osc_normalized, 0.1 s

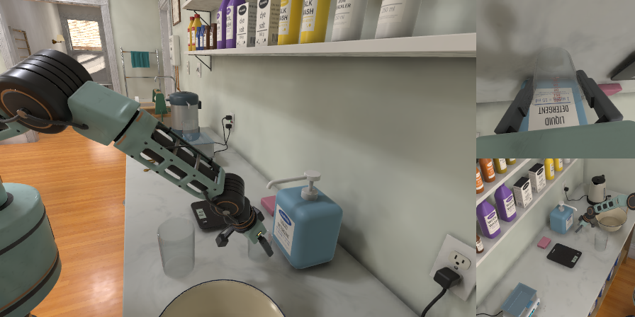R 339 -686 59, 43 -25 -87, 50 86 0, 67. Camera -199 -826 544, 86 35 -38, 39 -92 3

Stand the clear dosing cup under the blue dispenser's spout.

[0.021, -0.010, -0.027, 0.000, 0.000, 0.000, -0.53]
